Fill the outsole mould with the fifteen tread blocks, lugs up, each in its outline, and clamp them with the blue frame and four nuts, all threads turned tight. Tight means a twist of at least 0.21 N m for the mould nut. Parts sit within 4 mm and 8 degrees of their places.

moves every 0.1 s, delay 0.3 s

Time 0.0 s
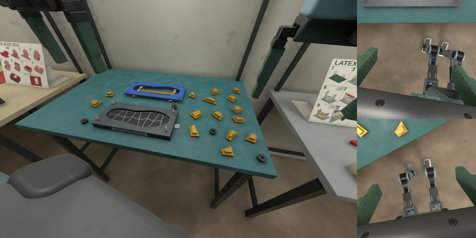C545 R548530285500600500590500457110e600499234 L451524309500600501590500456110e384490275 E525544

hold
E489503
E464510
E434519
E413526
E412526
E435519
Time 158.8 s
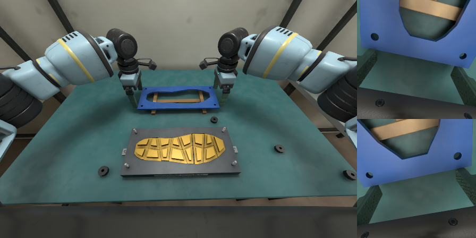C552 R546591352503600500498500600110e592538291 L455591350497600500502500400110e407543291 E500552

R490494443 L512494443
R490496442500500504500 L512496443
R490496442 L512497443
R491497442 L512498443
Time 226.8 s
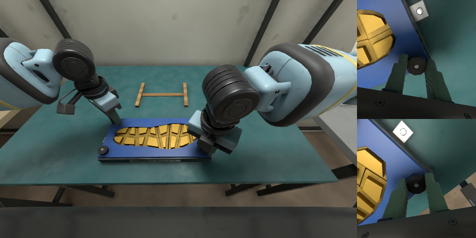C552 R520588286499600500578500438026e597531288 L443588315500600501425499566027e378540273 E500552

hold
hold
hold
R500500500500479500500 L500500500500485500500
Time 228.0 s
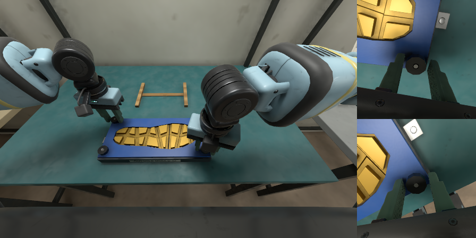C552 R520588286500600500598500479036e597532289 L443587314499600501400499497036e378540273 E500552

R500500500499439500500e500505501 L500500500500439501500e500499500
R500500501500440500500 L500500500500440501500
R500500500500440500500 L500500500500440501500e500497500
R500500500499441500500 L500500500500440500500
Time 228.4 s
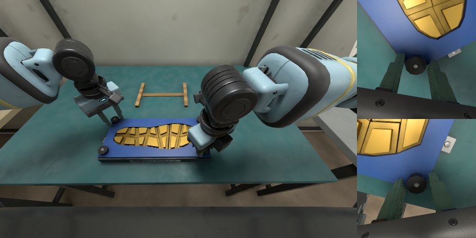C552 R520588286500600500578500562036e597535289 L443588314500600500439500421036e378540273 E500552

R500500500499441500500e500503500 L500500500500441500500
R500500500499442500500 L500500500500443500500
R500500500500443500500 L500500500500443501500e499496499
R500500500500442500500 L500500500500442501500
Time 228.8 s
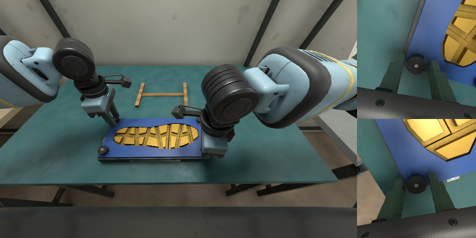C552 R520588286500600500502500600036e597536289 L443587314500600500523500403036e378538273 E500552

R500500499499442500500 L501500500500442501500
R500500500499443500500e500503500 L501500500500443500500e500498500
R500500500499443500500 L500500500501443500500
R500500500499443500500 L499500500501443501500
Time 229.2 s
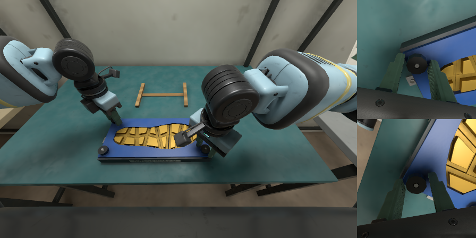C552 R520588286500600501425499567036e597538289 L443587314500600499588500453036e378538273 E500552

R500500500499443500500e500503500 L500500500500443501500e499497501
R500500500500443501500 L500500500500443500500
R500500500500442501500 L500500500500442500500
R500500500499443500500e499502500 L500500500500445500500e500497501
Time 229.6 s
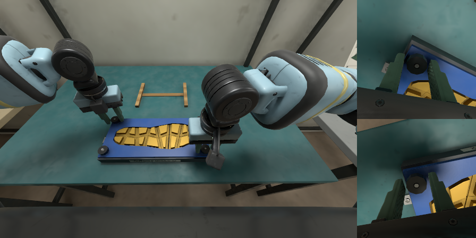C552 R520588286500600500401500488036e597540289 L443588314500600500594500535036e378537273 E500552

R500500500499446500500 L500500500500452500500
R500500500500455500483 L500500500500464500484
R500500500500475500500 L500500500500481500500
R500500500500492500500
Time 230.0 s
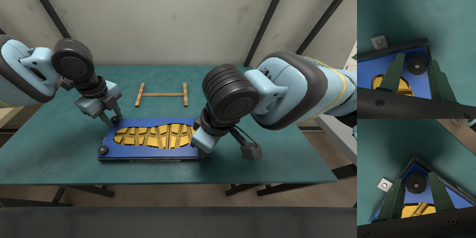C552 R520588286500600499443499418036e597541289 L443587314500600500536500593036e378536273 E500552

L500499499500499500500
hold
hold
R500500500500521500490 L500499500500516500490
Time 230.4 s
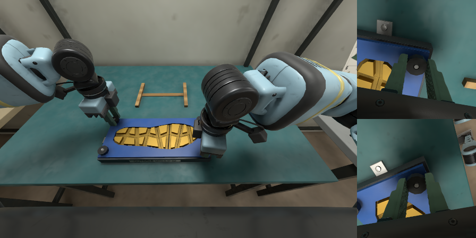C552 R520588286500600500482500402026e596542289 L443588314501600500503500600027e378536272 E500552

R500500500500542500500e499497500 L500500500500533500500
R500500500501553500500 L500500500500547500500e500498500
R500500500501555500500 L500500499500554500500
R500500500501557500500 L500500499500557500500
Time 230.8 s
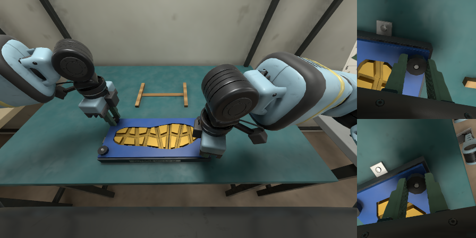C552 R520588286500600499471499404026e596542289 L443588314501600500511500599027e378536273 E500552

R500500500501558499500e501494500 L500500499500557499500
R500500501501558499500 L500500499499558499500
R500500501501558499500 L500500499499558499500e500500500
R500500501501558499500 L500500499499557499500
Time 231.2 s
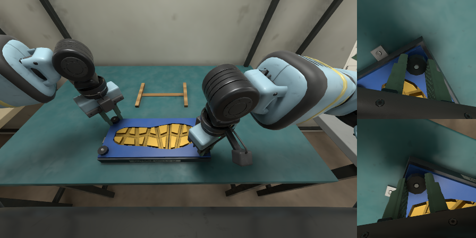C552 R520588285499600499411499454026e597541289 L443588314500600500576500565027e378537273 E500552

R501500500501557499500 L500500499499557499500
R501500500501558498500e497495501 L500500499499558499500
R501500500501558498500 L500500499499558499500e500500500
R501500500501558498500 L500500499499558499500
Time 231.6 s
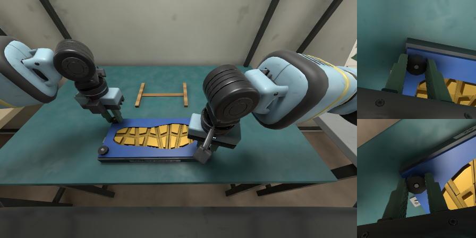C552 R520588286498600499407499537026e597540289 L443588315500600500599500486027e378538273 E500552

R501500500501557499500 L500500499499557499500
R501500500501557499500e500493500 L500500499499558499500
R501500500501557499500 L500500499499558500500e501500501
R501500500501559499500 L500500499499558500500
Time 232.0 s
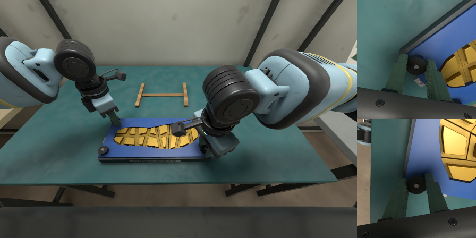C552 R520588286499600500467500594026e597538289 L443588315500600500555500416027e378538273 E500552

R501500499501559498500 L500500499499559500500
R501500499501559498500 L500500499499560500500e501500501
R501500499501560499500e498494500 L499500499499560500500
R501500499501560499500 L499500499499560500500
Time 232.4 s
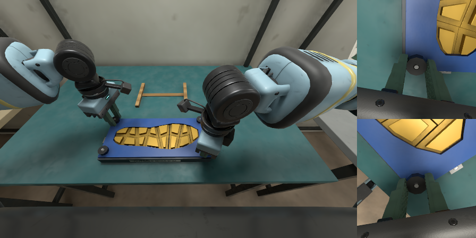C552 R520588286499600500550500587026e597535289 L443588314500600500473500404027e378539273 E500552

R501500499501560499500e497493500 L500500500499559500500
R501500499501558499500 L500500500500557500500e500500500
R500500499501558498500 L500500500500558500500
R500500499500557499500 L500500500500557499500
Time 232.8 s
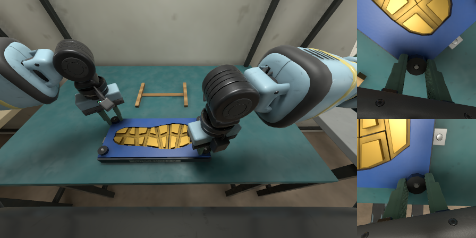C552 R520588286499600500599501517026e597534288 L443588314500600500408500461027e378540273 E500552

R500500499500554499500 L500500500500549499500
R500500499500547499510e498495500 L500500500500539499510
R500500499500527499500 L500500500500521500509
hold
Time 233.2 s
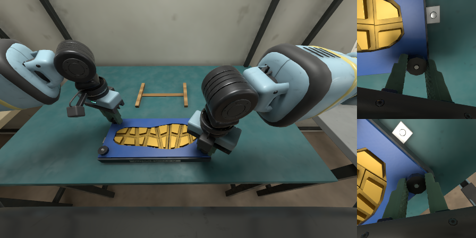C552 R520588286500600500578500437026e597531288 L443588315499600501409499542027e378541273 E500552

R500500500500501500500
hold
hold
R500500501500497500500 L500499500499496500500
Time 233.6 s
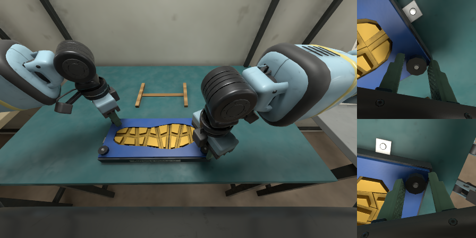C552 R520588285500600499543499410036e597530288 L443588315499600501430499572036e378541273 E500552

R500500501500480500500 L500499500500478500500e500497500
R500500501500461500500 L500500500500457500500
R500500500499449500500 L500500499500446500500
R500500500499444500500e500503501 L500500500500443500500e500497500
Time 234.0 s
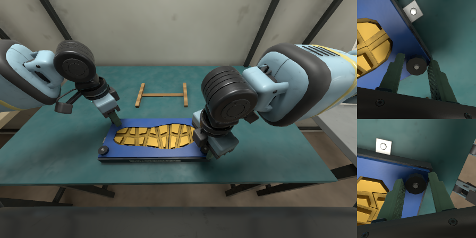C552 R520588286500600499545499410036e597530288 L443588315499600500429499570036e378541273 E500552

R500500500499442500500 L500499500501442501500
R500499500499442500500 L500499500500442501500
R500500500499441500500 L500500500500441501500e500498500
R500501501500441500500 L500501500500440500500
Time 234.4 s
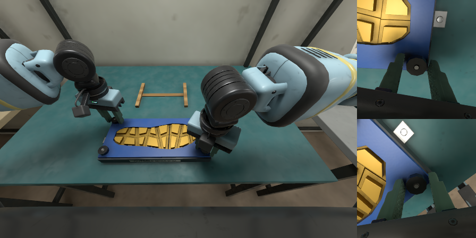C552 R520588286500600500591500459036e597532288 L443588314500600500400500506036e378540273 E500552

R500500500499440500500e501502500 L500500500500440500500
R500500500499440500500 L500500500500440501500
R500500500499440500500 L500500500500440501500
R500501500499439500500 L500501499500439501500e498499499
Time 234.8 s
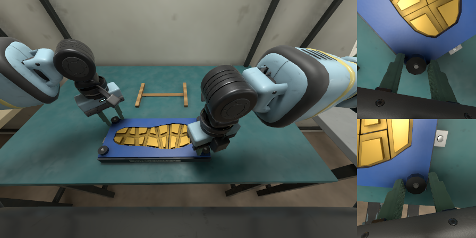C552 R520588286500600500591499542036e597534289 L443588314500600500431500427036e378539273 E500552

R500500500500440500500e499505501 L499500500500441501500
R500500500500441500500 L500499500500442500500
R500499500499442500500e501501500 L500499500501442500500e499497498
R500500500499443500500 L500500500500442501500
